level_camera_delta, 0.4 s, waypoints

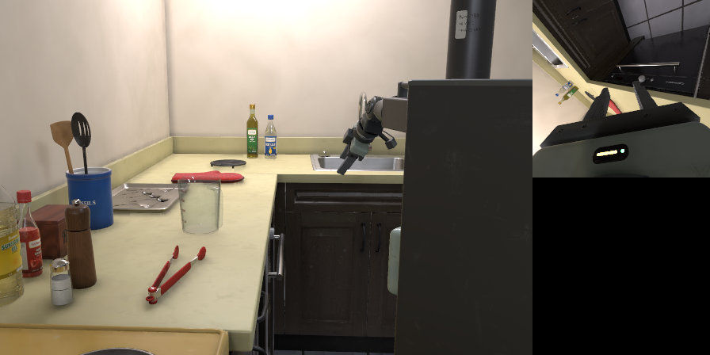R 241 250 1519, -28 68 68, -24 63 -74, 51. Camera 410, 0 19 98, 100 0 0

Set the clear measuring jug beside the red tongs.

R355482477493512536495
